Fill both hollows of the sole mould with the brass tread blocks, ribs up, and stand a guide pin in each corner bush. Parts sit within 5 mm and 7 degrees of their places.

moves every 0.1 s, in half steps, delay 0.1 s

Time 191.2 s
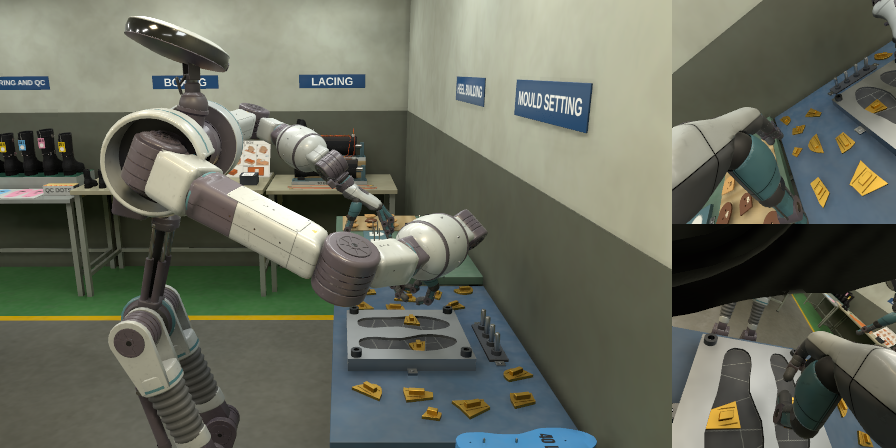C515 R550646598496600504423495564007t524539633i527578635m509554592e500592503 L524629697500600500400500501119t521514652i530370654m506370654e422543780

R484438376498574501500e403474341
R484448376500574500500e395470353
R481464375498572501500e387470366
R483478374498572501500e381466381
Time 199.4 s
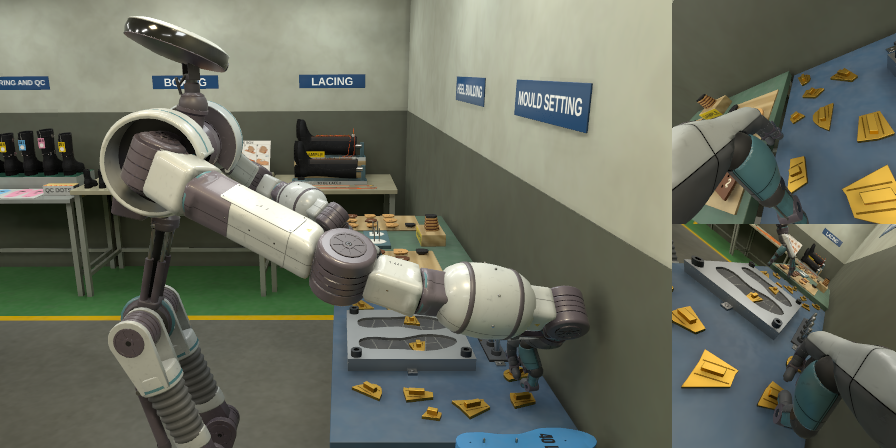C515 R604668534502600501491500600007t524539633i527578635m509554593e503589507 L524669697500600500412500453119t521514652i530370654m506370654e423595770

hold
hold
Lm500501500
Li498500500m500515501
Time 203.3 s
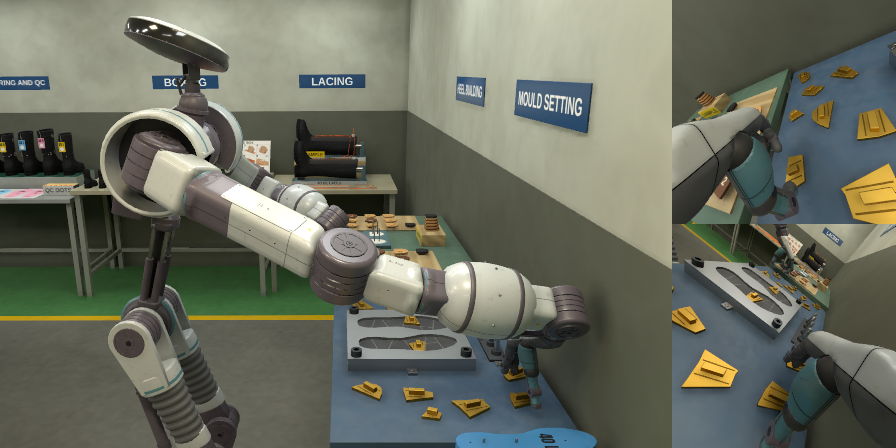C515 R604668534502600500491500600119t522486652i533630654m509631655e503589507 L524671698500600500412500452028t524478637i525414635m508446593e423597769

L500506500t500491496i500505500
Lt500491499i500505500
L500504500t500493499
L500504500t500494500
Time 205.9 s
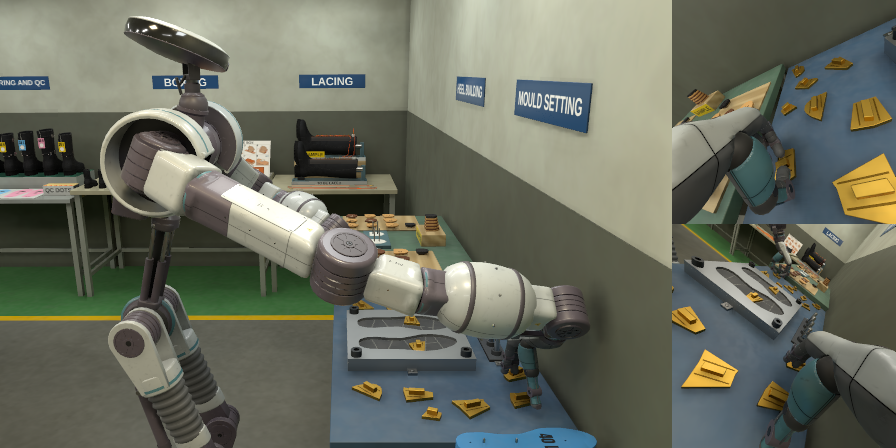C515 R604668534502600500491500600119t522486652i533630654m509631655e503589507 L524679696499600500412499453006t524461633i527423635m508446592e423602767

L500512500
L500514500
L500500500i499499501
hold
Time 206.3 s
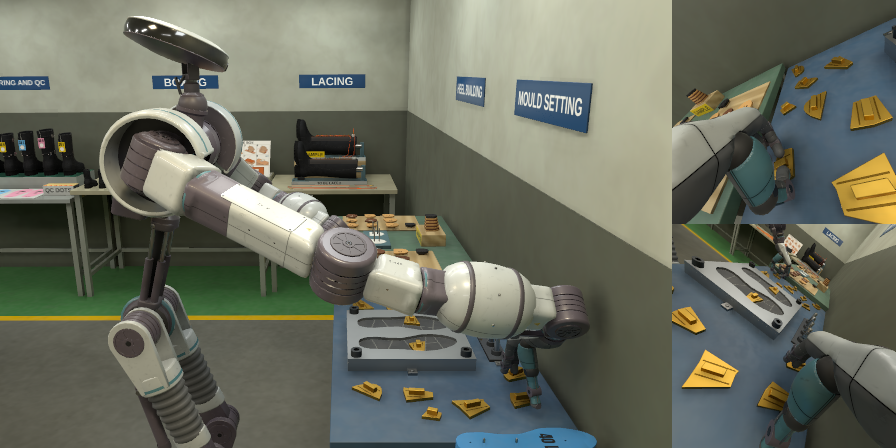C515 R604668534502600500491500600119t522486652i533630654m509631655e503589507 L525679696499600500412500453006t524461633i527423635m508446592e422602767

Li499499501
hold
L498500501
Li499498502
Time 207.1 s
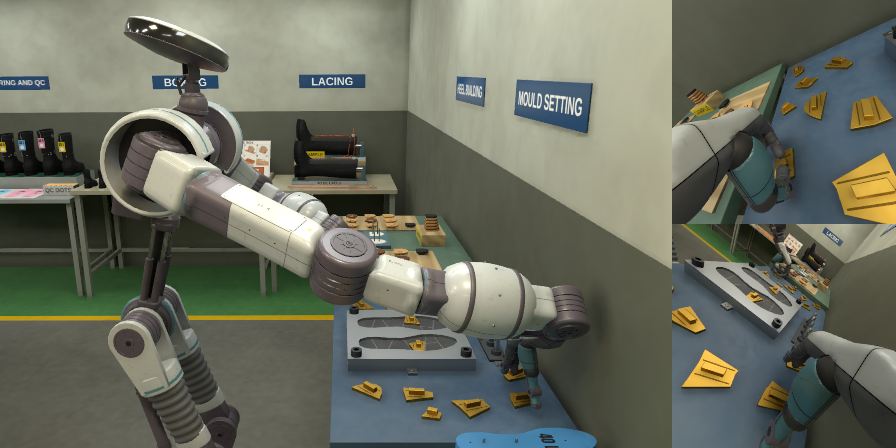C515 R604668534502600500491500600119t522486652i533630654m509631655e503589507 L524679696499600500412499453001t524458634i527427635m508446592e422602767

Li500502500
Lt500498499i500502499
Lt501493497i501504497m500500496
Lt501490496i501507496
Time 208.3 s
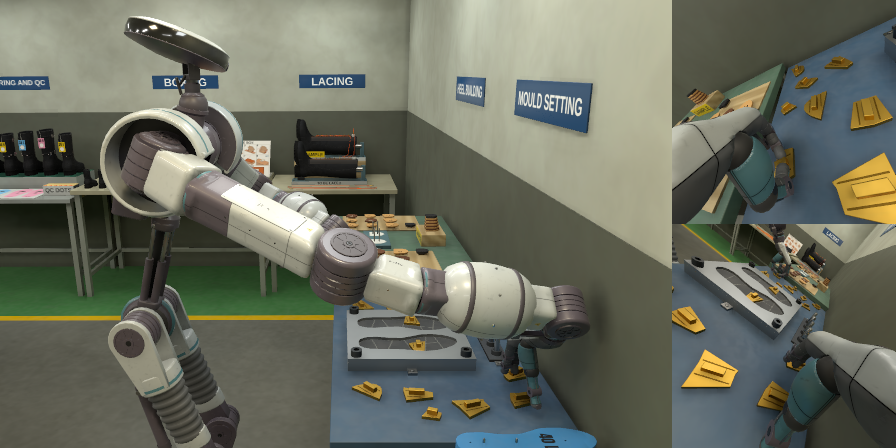C515 R604668534502600500491500600119t522486652i533630654m509631655e503589507 L524679696499600500411500454000t525456633i528429635m509446581e422602767

L507452478502526499500
L513432464502542499500m500499499
L516434450502560499500
L517450441504572499500
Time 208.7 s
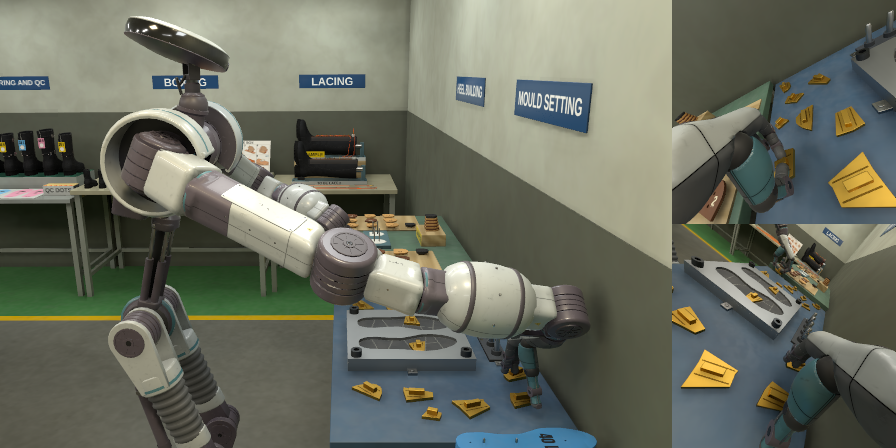C515 R604668534502600500491500600119t522486652i533630654m509631655e503589507 L527667689500600502402501481000t525456633i528429635m509445579e424595770

L518474438504576499500
L520490438502578499500
L520498438501578497500e530484500
L520500438501578496500e538488495
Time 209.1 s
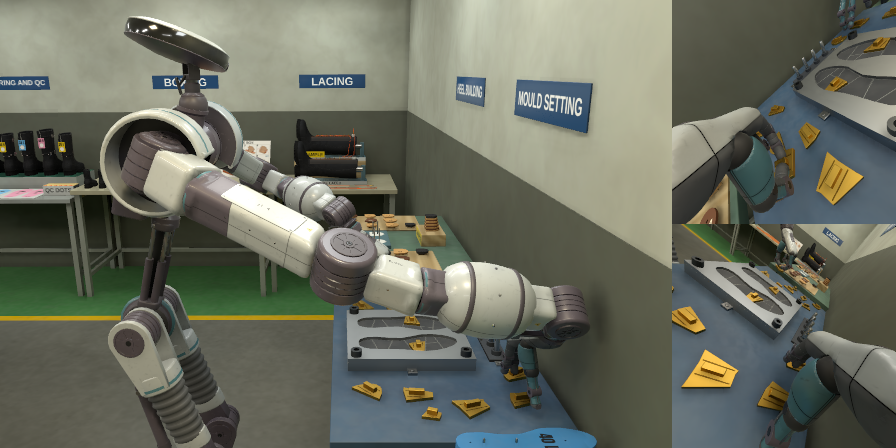C515 R604668534502600500491500600119t522486652i533630654m509631655e503589507 L531664676504600505407502536000t524456633i528429635m509445579e430591770

L520500436501578496500
L520500438499576496500
L519498440499576496500
L519500440499574496500
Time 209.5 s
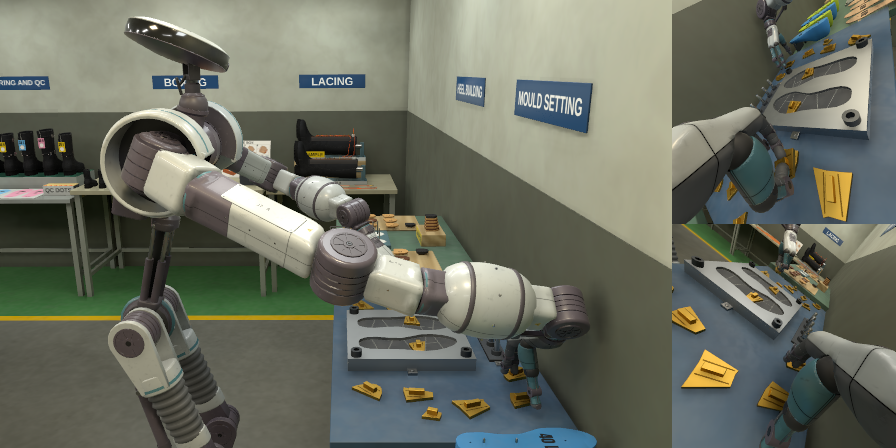C515 R604668534502600500491500600119t522486652i533630654m509631655e503589506 L535664665509600503435503576000t524456633i528429635m509445579e437591768

L519500440499574496500
L521500440497574499500
L521498440497576499500
L520500438497578497500
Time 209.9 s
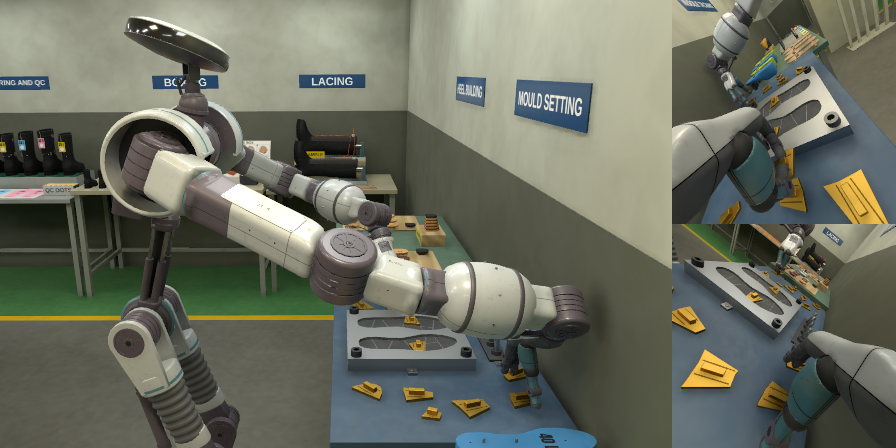C515 R604668534502600500491500600119t522486652i533630654m509631655e503589506 L539663651512599496491505599000t524456633i528429635m509445579e455596758

L520500438497578497500
L520500438497578499500
L522498437497578499500
L522500437497578499500
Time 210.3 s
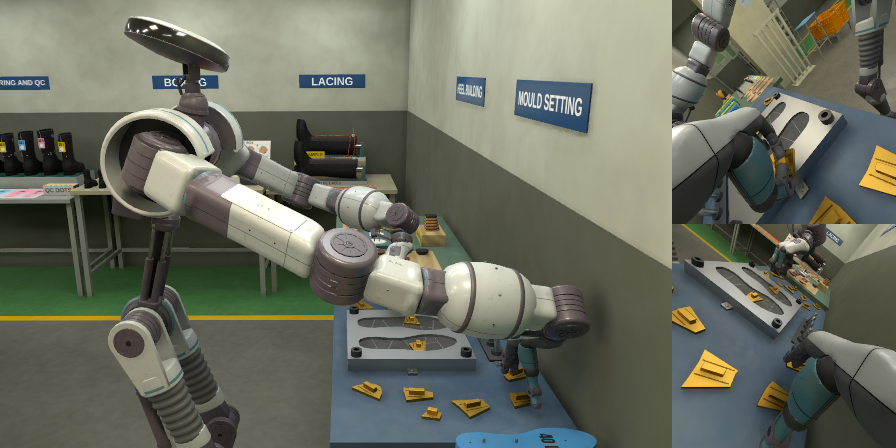C515 R604668534502600500491500600119t522486652i533630654m509631655e503589506 L543663637510599486546508588000t524456633i528429635m509445579e473603742

L524500436497576499500e596506394
L522500437498576501500e596496387
L522500437498578501500e593490380
L522502437498578501500e586488376
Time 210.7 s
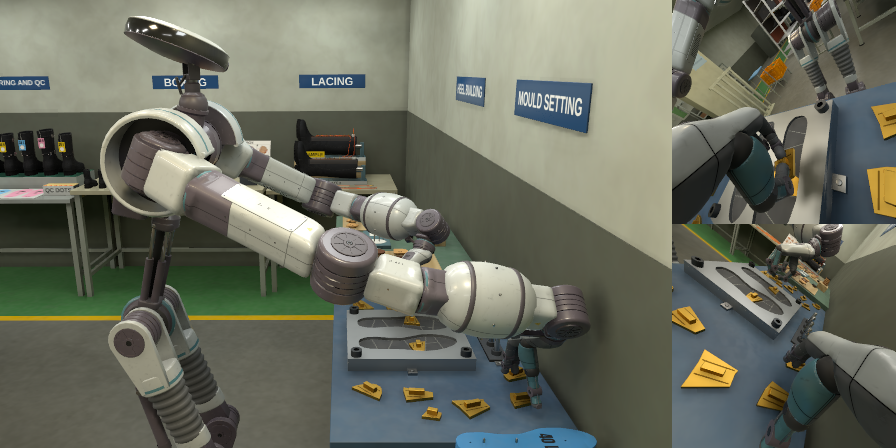C515 R604668534502600500491500600119t522486652i533630654m509631655e503589507 L548663624501598479586509550000t524456633i528429635m509445579e492604719

L522500441500570500500e572484381
L518500449500558500500t501492497i501509495e556482395
L511506466500540500500e535488426
L505514483502522499500e519498457
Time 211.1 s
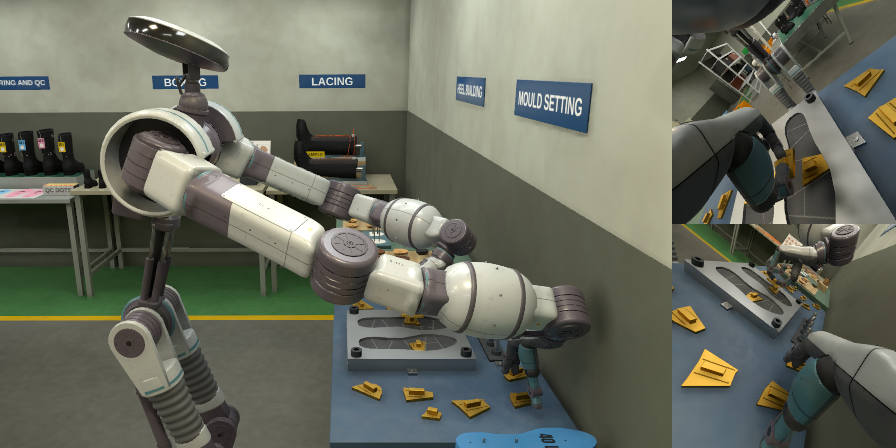C515 R604668534502600500491500600119t522486652i533630654m509631655e503589507 L551664614492597478599510510000t524456633i527429635m509445579e504601699

L501512496
L500502500502502499500
hold
L499500498
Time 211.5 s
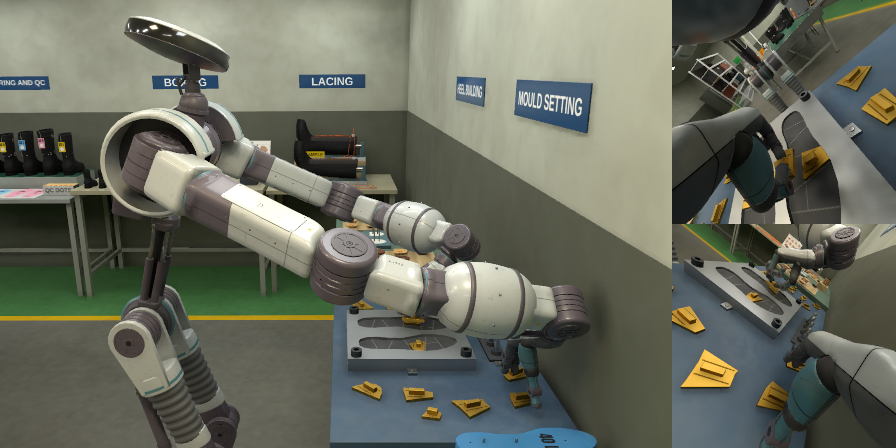C515 R604668534502600500491500600119t522486652i533630654m509631655e503589507 L552665613491598480599510506000t524457633i527429635m509445579e505601696

hold
hold
Rt500501501i500498501m500498500
Rt500505501i500495501m500494500 L500504500498502501500
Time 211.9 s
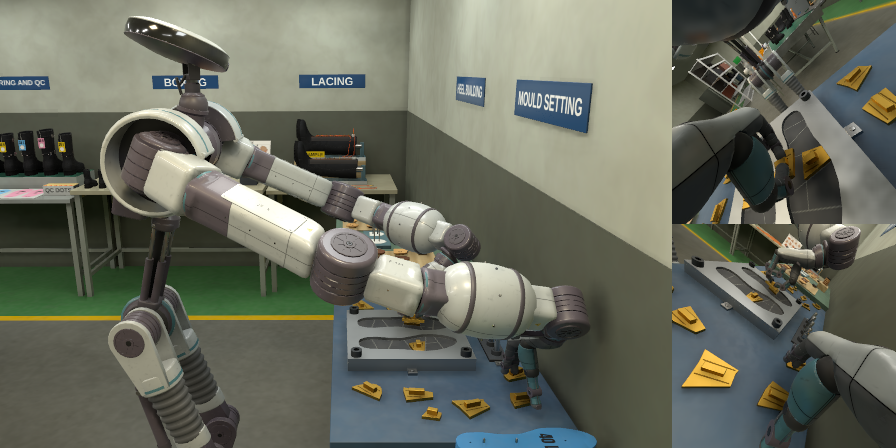C515 R604668534502600500491500600119t521486652i533630654m509630655e503589507 L552666613491598480599510506000t524457633i527429635m509445579e505601696

R500502500t500508502i500492501m500491500 L500508500497504499500
Rt500510501i500492500m500490500 L500512500497504499500
Rt500511501i501495499m500490500 L501510502
R500500500t500508500i501497498m500490500 L500510500
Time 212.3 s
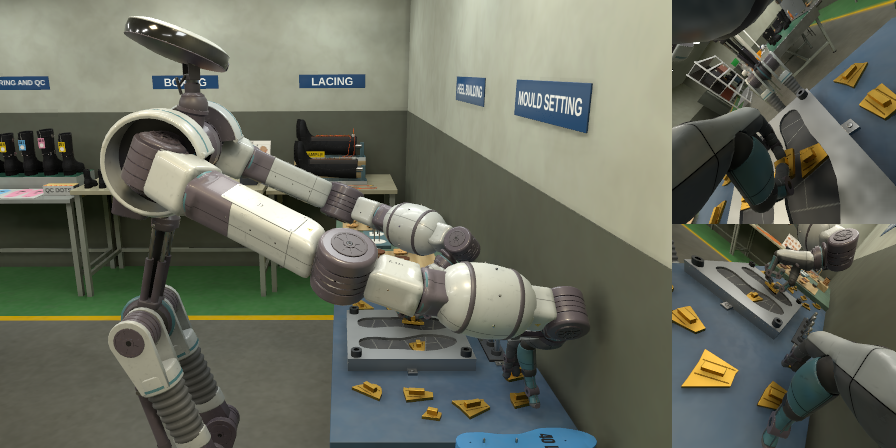C515 R604669534502600500491500600104t521495653i533618657m509620655e503589507 L552668613491597479599510504000t524457633i527429635m509445579e504602696

Ri500496499m500489500 L500510500
Rt500502498i500493499m500489500 L500510500
Rt500505500i500491500m500489500 L500508500
Rt500508500i500490500m500489500 L501504502
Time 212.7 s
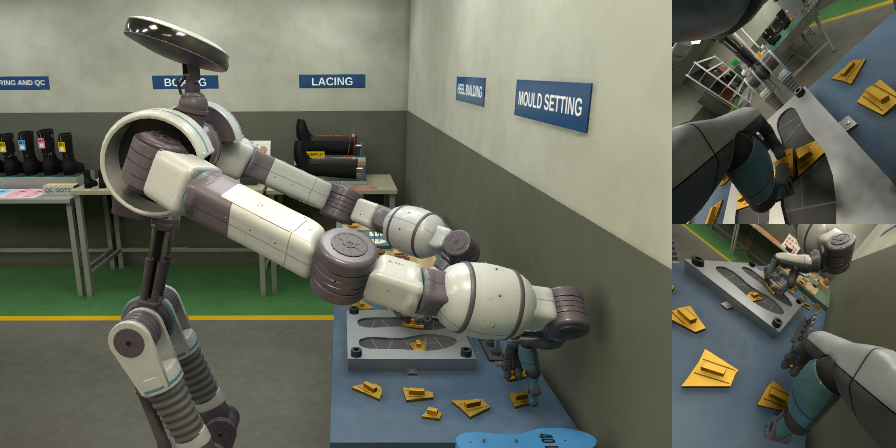C515 R604669534502600500491500600083t521504653i534609655m509605655e503589507 L552670613491597479599510504000t524457633i527429635m509445579e504603695

Rt500510500i500489500m500489500 L501500504
Rt500509500i500489500m500489500 L502498506
Rt500509500i500489500m500489500 L502498506
Rt500510500i500489500m500489500 L501500504502500499500
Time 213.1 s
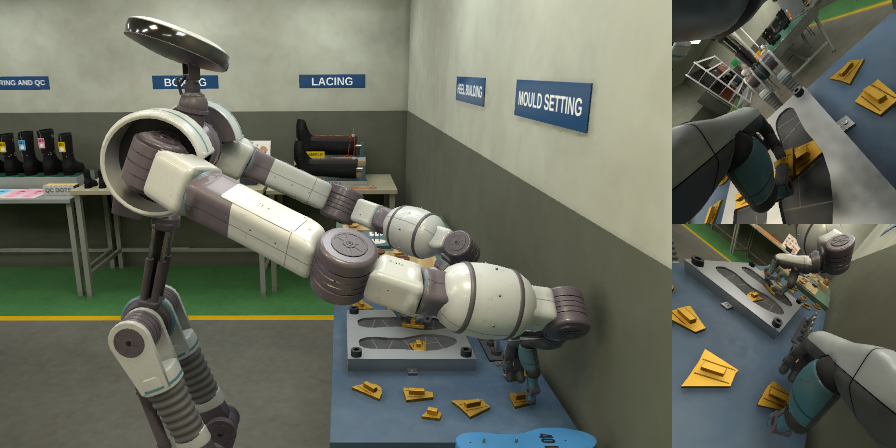C515 R604669534502600500491500600058t521515654i534595655m509590655e503589507 L552670614491597479599510504000t524457633i527429635m509445579e504603695

Rt500510500i500489500m500489500 L500502500510500499500
Rt500510500i500489500m500494500 L499502496518500498500
Rt500510500m500494500 L499502496521500499500e517478481
Rt500511500i500494500 L501502496518500498500e519472483
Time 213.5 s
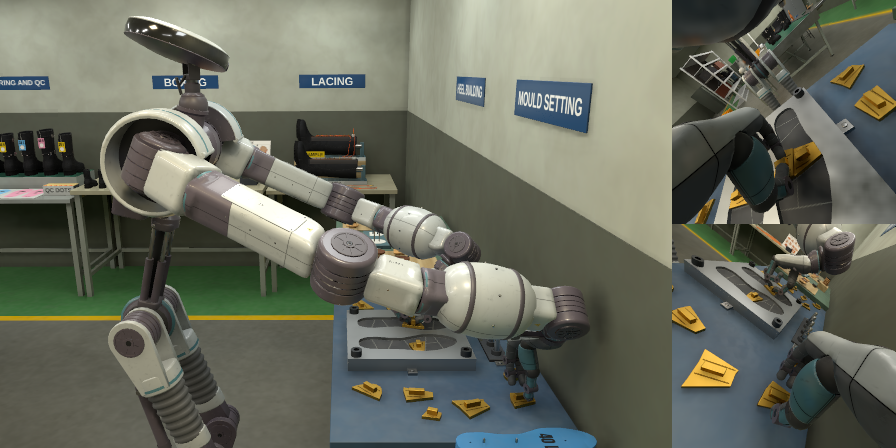C515 R604669534502600500491500600034t521527654i534582655m509580655e503589507 L552671614492599489600508505000t524457633i527429635m509445579e506601693

Rt500511500i500495500 L501506496515500499500e517476483
Rt500504499i500496499m500497499 L499508496511500500500
Rt500501500i500498500m500500499 L499508498506500500500
Rt500502500 L501502497
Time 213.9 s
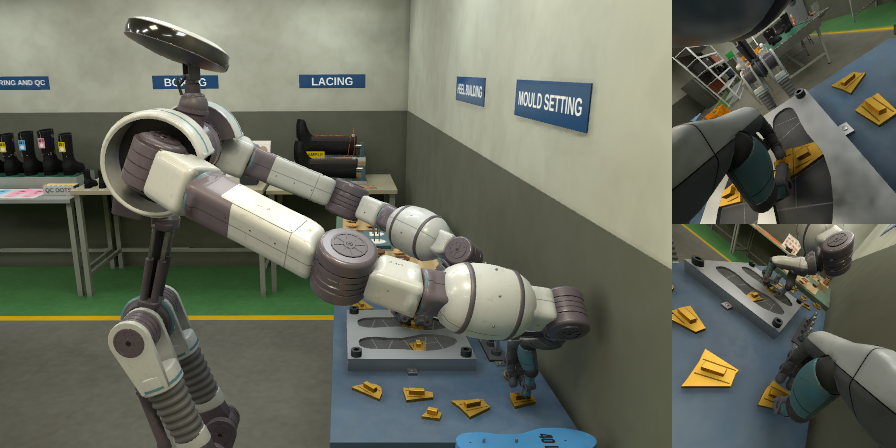C515 R604669534502600500491500600021t522536653i534577654m509576654e503589507 L552672614493600497600507505000t524457633i527429635m509445579e509598690

Rt500506499i500498500m500499500
Rt500503500i500500499m500501501
Ri500501500
Rm500501500
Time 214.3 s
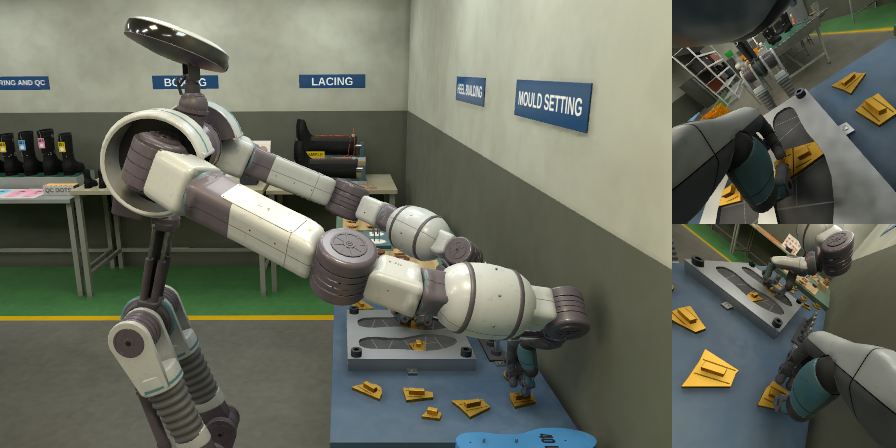C515 R604669534502600500491500600018t522539653i534577654m509577655e503589507 L552672613493600497600507505000t524457633i527429635m509445579e509598689

R500500500500498500500
R501502502500492500500
R499504503499488498500
R499508503
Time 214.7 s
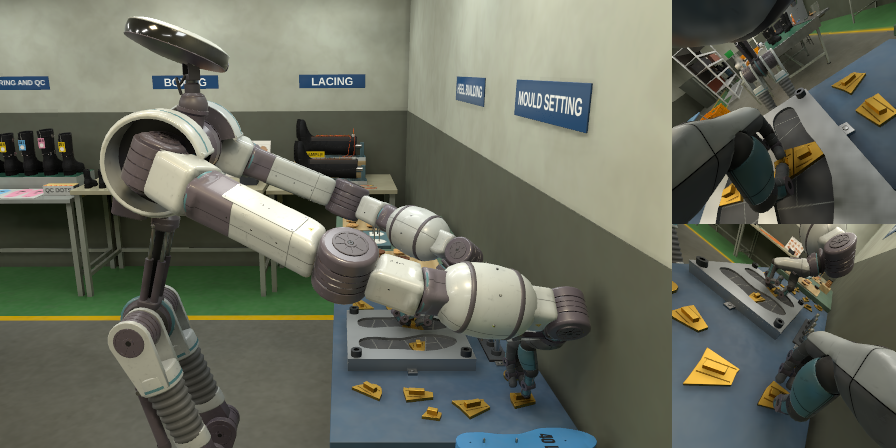C515 R604669535502600500486500599019t521539654i534578655m509578654e504589509 L552672613493600497600507505000t524456633i527429635m509445579e509598689

R499512498
R502512499
R502510499
R501510502
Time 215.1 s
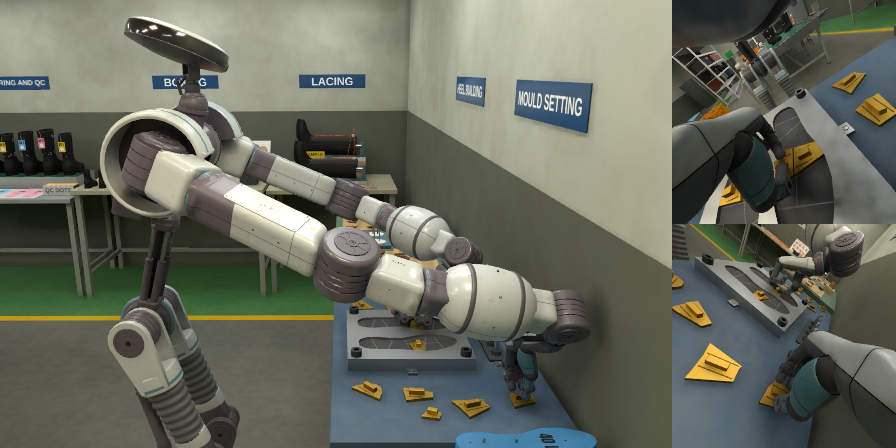C515 R604671534503600500485500599019t521539654i534578655m509578654e504590511 L552672613493600497600507505000t524457633i527429635m509445579e509598689

R500510500
R500510500
R502510499
R500500500 L500500500
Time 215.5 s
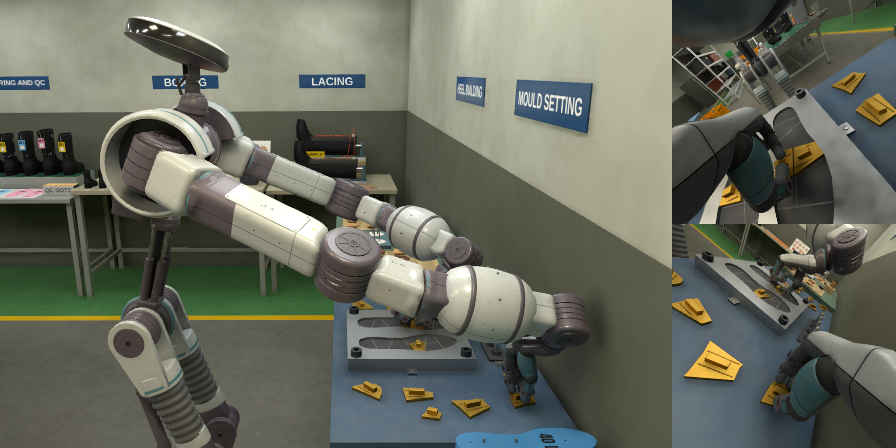C515 R604673535503600500485500599019t521539654i534577655m509578654e505590512 L552672613493600497600507505000t524457633i527429635m509445579e509598689

hold
hold
hold
hold
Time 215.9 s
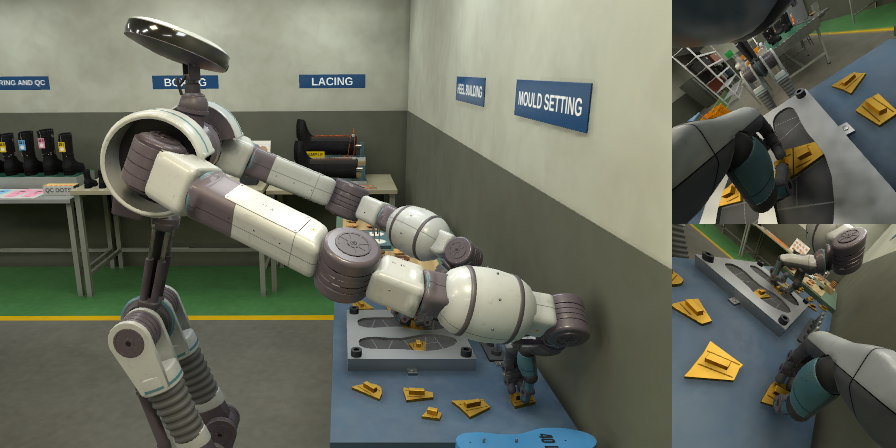C515 R604673534503600500485500599019t521539654i534578655m509578654e505590512 L552672613493600497600507505000t524457633i527429635m509445579e509598689

hold
Rt500502500i500499500
Rt500506500i500495500m500496500
R502502499t500506500i500494500m500495500
Rt500501500i500494500m500495500
Rt500503499i500498500m500499500
Rt500509497i499497498m500498498
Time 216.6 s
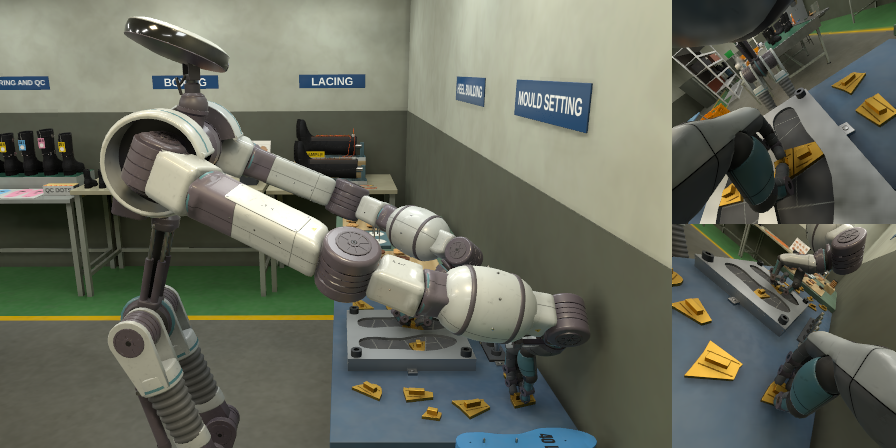C515 R604673534503600500485500599012t522541654i534573655m509574655e505590512 L552672613493600497600507505000t524457633i527429635m509445579e509598689

Ri499496499m500497499
R500502500t501509498i499496499m500497499 Lt501493497i502510494
Ri499495499m500496499
Rt501509497i499495498
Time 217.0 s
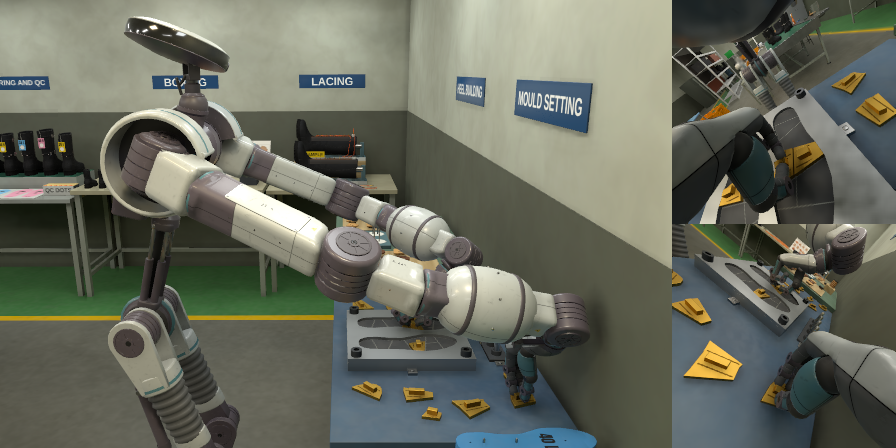C515 R604673534503600500485500599008t521544653i533572655m509573654e505590512 L552672613493600497600507505000t524457633i527429635m509445579e509598689

Rt501510497
Rt501511497m499496498
Rt501512497i499494498m499495498
Rt501513496
hold
Rt502515495i499493497m500494497
hold
Rt502516495i499492497m500493497
hold
Rt502518494i498491497m499492497
hold
Rt502519493i498490497m499491496 Lt501493498i502509495
R500500500t503520493 Lt500497499i501504498
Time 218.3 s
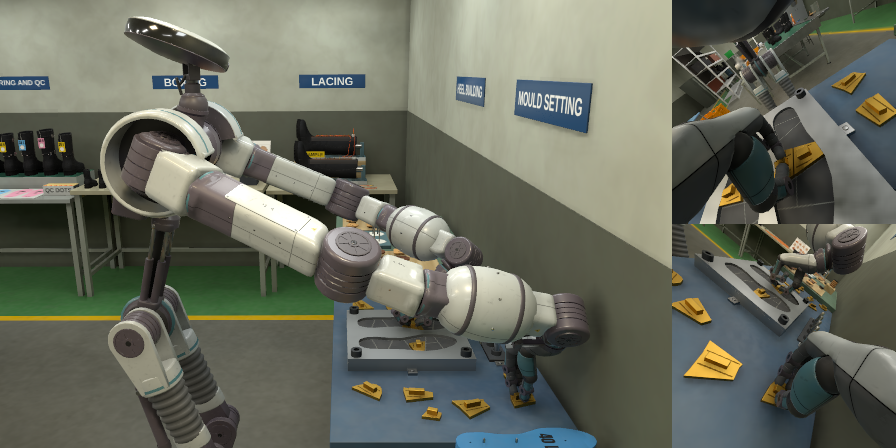C515 R604673534503600500485500599007t521545653i533572654m509572654e505590512 L552672613493600497600507505000t524457633i527429635m509445579e509598689

R500498500t503521492i498489496m499490495 L500496500t500501500i499500500
R499490503 Li500499500
R498480507500502500500t503523491i498488495 Lt500501500i500499500
R492470520500512500500 L500498500i500499500
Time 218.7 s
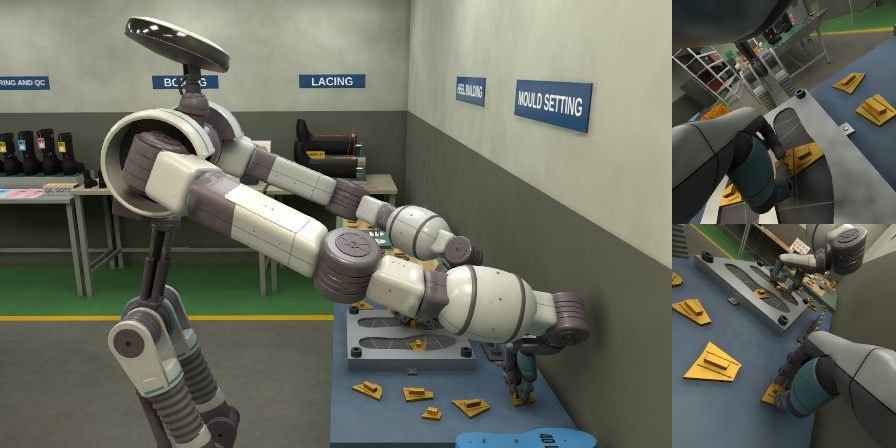C515 R604671535502600500486501599006t521545653i533572654m509572654e504590510 L552672613493600497600507505002t524458633i527428635m509445579e509598690

R483464536500522500500t503524491i498487495m499489495 Lt500502499i500498499
R473464554500532500500 L498496501t500504499i499496499
R466464571500540500500t503526490m499488494 L500492500
R462466584502548499500e446506426 L500484500t500502500i499497500m500501505
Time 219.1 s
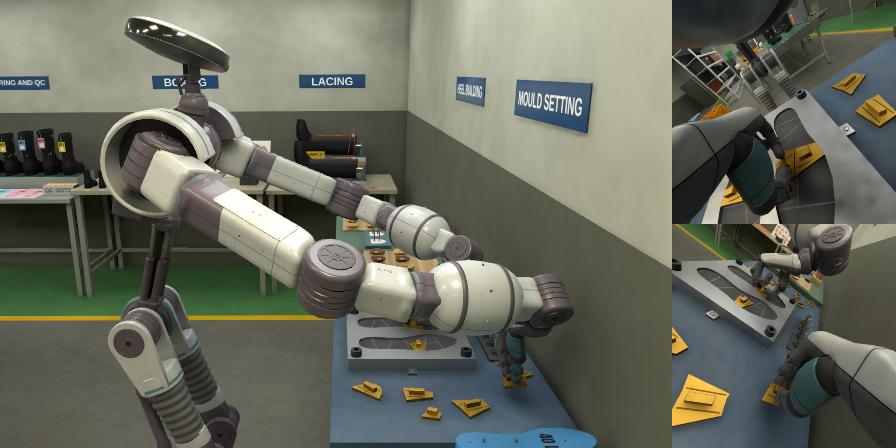C515 R599664546502600498507502600006t521545653i534571654m509572654e494593494 L552671613493600497600507505007t524461632i527424635m509445579e509597690

R458466591502552499500t504528489i497486495m499487494e453496434 L501476502t500500501i500498501m500502509e505482509
R458468596502552499500 L506476517500494500500m500502509e509466525
R456476598502552499500 L514486540500484500500m500500508e501470540
R458484598502554499500e479504478 L528494573501472497500e489484559
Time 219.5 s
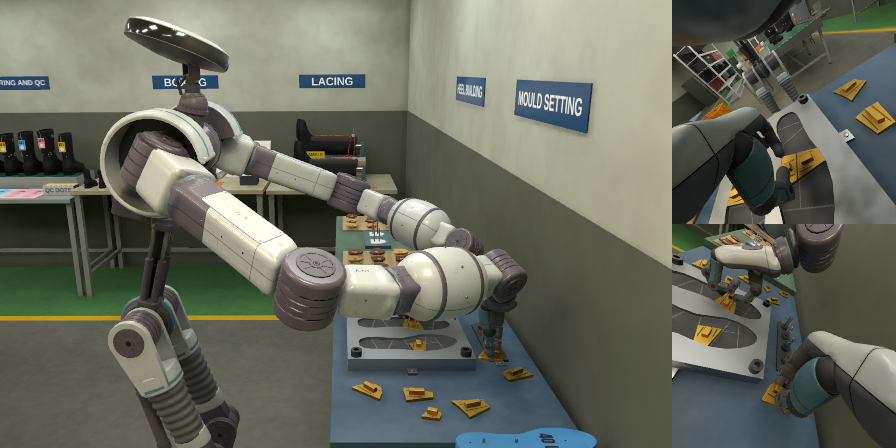C515 R590658565501600497544502590006t521546653i533572655m509572654e486591483 L553667617494600497599507510007t524462633i527422635m509447589e510592694

R458488598502554499500e482530498 L541498604501462497500m500499503e476490576
R456498596502554499500e488542513 L549502625501454497500e471492585
R458500598500552500500 L553500632501452497500m500500501e468492583
R459496595499552498500 L553498632501452497500e468490577
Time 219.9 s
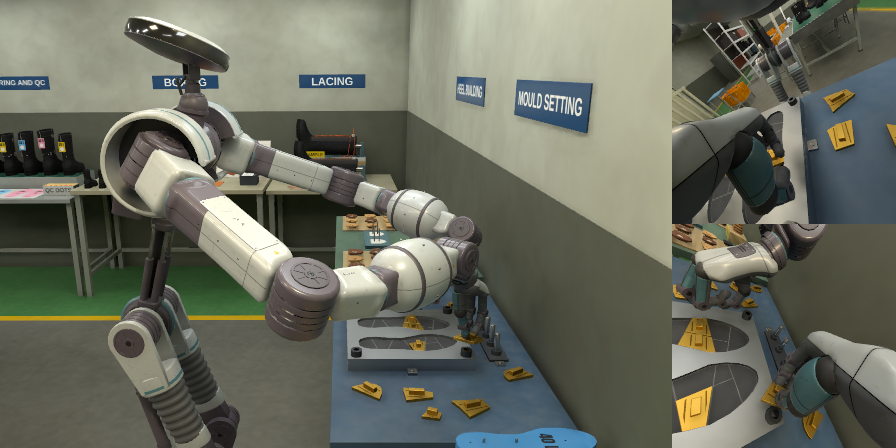C515 R581656585500600497575502566006t521546653i533572655m509572654e485597485 L563666641496600497591504540007t524462633i527422635m509446592e504590711

R459500595499554498500 L552500630503450497500e469490568
R459500593499554498500 L553506632503450497500e469490558
R459498595500554500500 L555514631503452497500e473498544
R459502593498552501500 L550526622503454497500e477508530
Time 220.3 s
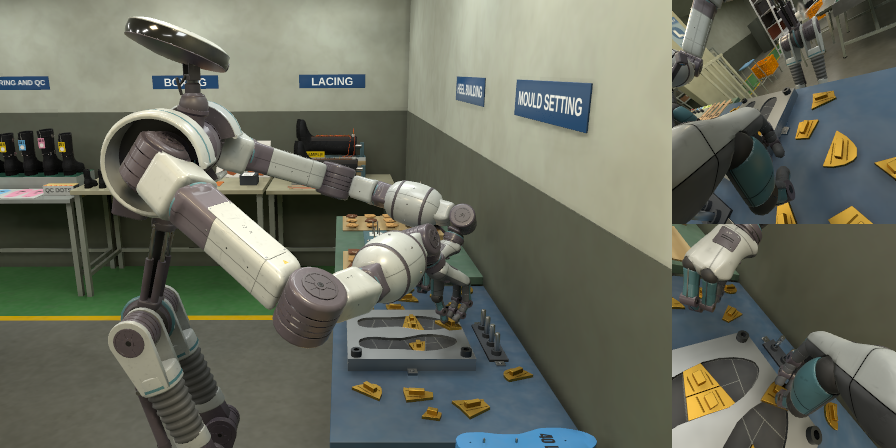C515 R572656604499600498595501532006t521546653i533572655m509572654e488607498 L575667669498600498571502570007t524462633i527422635m509446592e498588723

R460510591498550501500 L543536610504458499500
R469514579497544499500 L532528580503470497500
R473520562498536501500 L518520545503484497500
R481518541498524501500 L508510516503494497500
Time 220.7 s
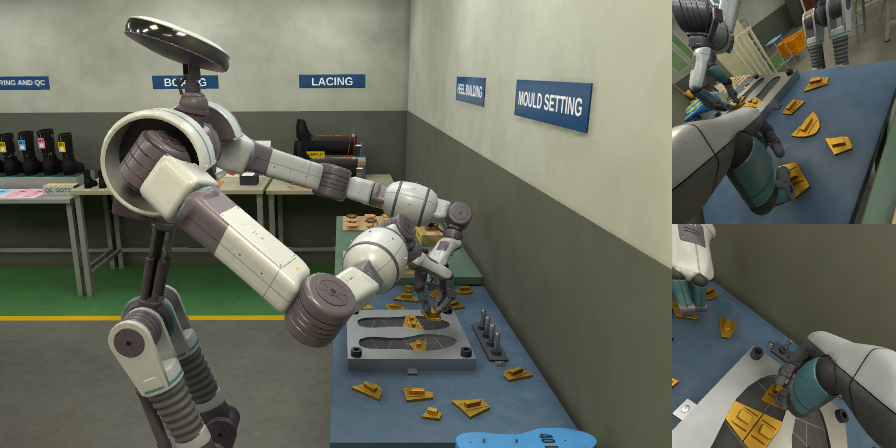C515 R565659621498600498600502501006t521546653i533572655m509572654e491616516 L582674687499600499553501585007t524462633i527422635m509446592e496590725

R488512521498512501500 L503502503502498499500
R496506506498504501500
R498502501t503527489i498485494
hold
